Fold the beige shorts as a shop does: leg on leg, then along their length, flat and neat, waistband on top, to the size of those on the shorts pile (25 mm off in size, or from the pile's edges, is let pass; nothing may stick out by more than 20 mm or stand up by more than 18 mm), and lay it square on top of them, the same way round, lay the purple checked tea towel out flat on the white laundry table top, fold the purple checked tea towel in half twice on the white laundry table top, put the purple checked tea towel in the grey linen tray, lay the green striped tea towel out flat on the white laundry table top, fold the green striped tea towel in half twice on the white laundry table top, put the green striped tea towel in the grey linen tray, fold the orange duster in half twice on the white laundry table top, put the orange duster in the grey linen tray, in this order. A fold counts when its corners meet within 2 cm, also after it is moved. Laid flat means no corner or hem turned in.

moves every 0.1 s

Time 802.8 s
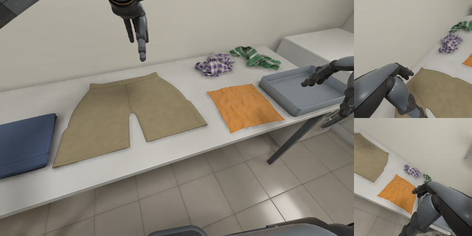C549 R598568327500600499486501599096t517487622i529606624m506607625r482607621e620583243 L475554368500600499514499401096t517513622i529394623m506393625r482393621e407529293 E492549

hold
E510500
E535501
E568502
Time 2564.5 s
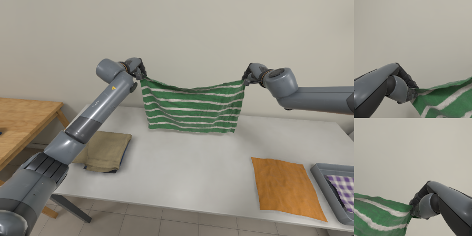C543 R576589406492584554514447584000t511544623i524549624m506555627r487547621e607531280 L462588420523584550489553416000t514459624i524448625m506449625r487452621e415593298 E507543

hold
hold
hold
hold
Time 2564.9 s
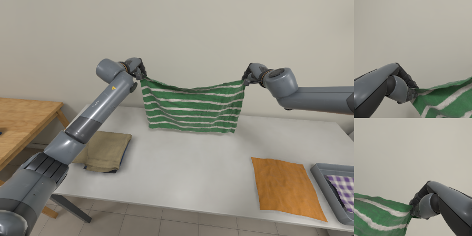C543 R576589406492584554514447584000t511544623i524549624m506555627r487547621e607531280 L462588420523584550489553416000t514459624i524448625m506449625r487452621e415593298 E507543

hold
hold
R501499500499500500500 L499500500499501500500
R502499500498500500500 L497500500498501500500
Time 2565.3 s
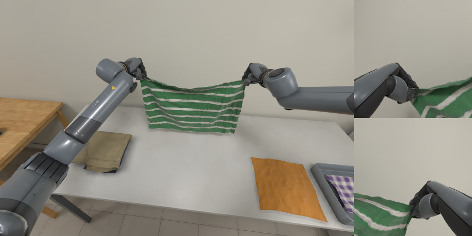C543 R577589406492584553514448584000t511544623i524549624m506555627r487547621e607531280 L462588420523584549488552416000t514459624i524448625m506449625r487452621e414593298 E507543

R504499500498500501500 L496499500497500500500
R505500500497500501500 L495500500496500501500
R505500500497500500500 L495500500496501501500
R504499500497500500500 L496499500
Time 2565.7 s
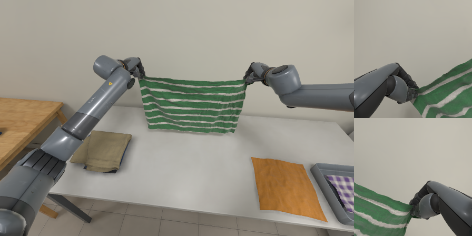C543 R578589406492586550514451586000t511544623i524549624m506555627r487547621e606529281 L460588420523587545487548413000t514459623i524448625m506449625r487452621e413590299 E507543

R503499500 L497499500498500500500
R502499500498500500500 L498500500498500500500
hold
L499500500
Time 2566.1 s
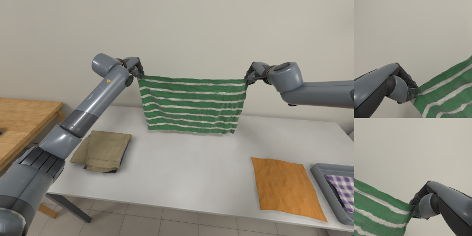C543 R579588406492588547514454588000t511544623i524549624m506555628r487547621e605527281 L459588420523588543487546412000t514459623i524448625m506449625r487452621e413589300 E507543

hold
hold
R500500499
hold
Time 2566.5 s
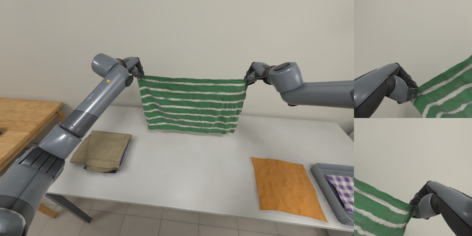C543 R579589406492588547514454588000t511544623i524549624m506555628r487547621e605527281 L459588420523588543487546412000t514459623i524448625m506449625r487452621e413589300 E507543

hold
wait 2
R501503507 L501502507
R502507515 L502505515
R503512522 L502510522500500501500
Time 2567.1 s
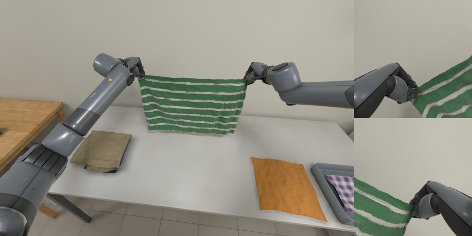C543 R580590409492588547514454588000t511544623i524549624m506555628r487547621e604530284 L459589424523587543487546412000t514459623i524448625m506449625r487452621e415588302 E507543

R503516523 L503514524
R502518518501500500500 L502516518
R502518509 L501517509
R501519498 L500518498501500500500
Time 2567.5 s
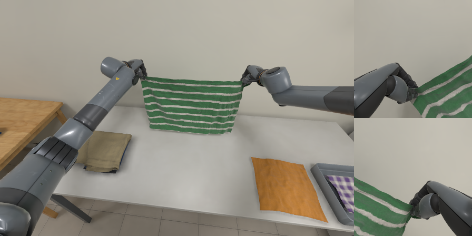C543 R581598416492588547514454588000t511544623i524549624m506555628r487547621e601540288 L460596431522588542487546412000t514459623i524448625m506449625r487452621e421587305 E507543

R499520491 L499520491
R498523486 L498523486
R498524484e511513491 L498524484
R499524484e509512493 L498524483
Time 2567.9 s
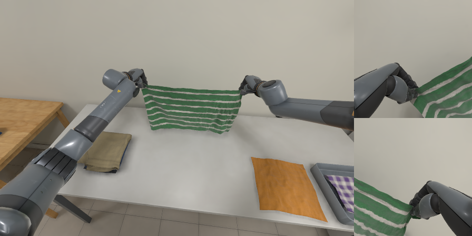C543 R580608412492587548514453587000t511544623i524549624m506555628r487547621e605547287 L460606426522587543487547413000t514459623i524448625m506449625r487452621e419593300 E507543

R499521484501499500500e510511491 L498522483
R499519481 L498520482501500500500
R498518479 L497519480501501500500
R498518479501500500500 L497517479501501500500
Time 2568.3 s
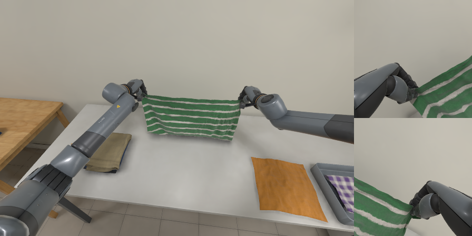C543 R579617403491587549513452587000t511544623i524549624m506555628r487547621e609551282 L459615418523587544487547413000t514459623i524448625m506449625r487452621e416601292 E507543

R497517479 L497517478
R498517478501499500500 L497517478501500500500
R498516478501499500500 L497517479501501500500
R498517478501500500500 L498518479501501500500
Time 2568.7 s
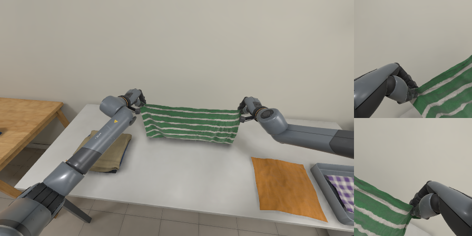C543 R578625394491586550513451586000t511544623i524549624m506555628r487547621e613555277 L457623409523586545486549414000t514459624i524448625m506449625r487452621e413607283 E507543

R497518479502500500500 L498517479502500500500
R498518480502500499500e505508492 L497518479502500500500
R498519480502500499500e504506493 L498519480502501500500
R497519480502500499500 L498519480502500501500
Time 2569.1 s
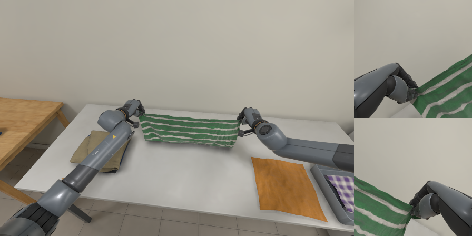C543 R577632385492584553512448584000t511544623i524549624m506555627r487547621e616559273 L456631400523585548486552416000t514459624i524448625m506449625r487452621e412613272 E507543

R498519480501500499500 L497519480502500501500
R498518480501500499500 L498519480502500501500
R498518480502500498500 L498519480502500501500
R498518480502500498500 L498518480503501500500
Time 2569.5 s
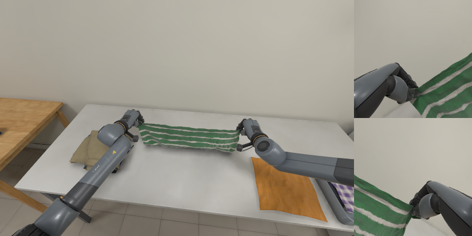C543 R576641376494583555511445583000t511544623i524549624m506555627r487547621e617563269 L455639391522583551485554417000t514459624i524448625m506449625r487452621e413617262 E507543

R498519480502500499500 L498518480503501500500
R498519480502500499500e501509495 L498519480502500501500
R497519480502500499500e500508497 L498519479502500501500
R498518480502501499500e500509496 L498518479502500500500
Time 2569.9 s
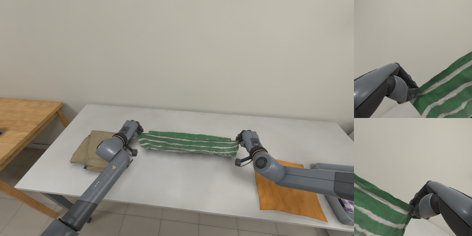C543 R575649367496581558510442581000t511544623i524549624m506555627r487547621e618567267 L454647382522581554484557420000t514459624i524448625m506449625r487452621e416621251 E507543

R498518479502500499500e500510495 L498518479502500500500
R497518479503500499500e500510495 L498518479503501501500
R497518479503500499500 L498519479503501501500
R497518479503500498500 L497519479503500500500
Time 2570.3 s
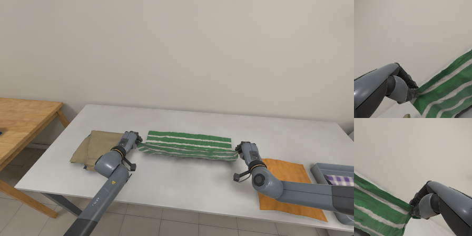C543 R574656359497579561510439579000t511544623i524549624m506555627r487547621e618572265 L453654374521580557484560422000t514459624i524448625m506449625r487452621e420623241 E507543

R498517480503500498500 L498518479503500500500
R498518479503500499500 L498518479503500500500
R498518478503500499500 L498518479503501500500
R498518479503500499500 L498518478503501500500
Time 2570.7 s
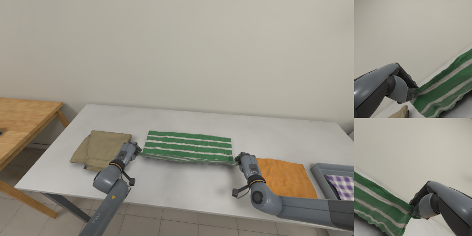C543 R573663350499576565508436576000t511544623i524549624m506555627r487547621e617578262 L452662365521577560484564425000t514459624i524448625m506449625r487452621e425624232 E507543

R498517479503499499500e496511498 L498517479504500501500
R497517479503499498500 L497518479503500501500
R498517479503500498500 L498517479503500500500
R498518479503500499500 L498517478504501500500
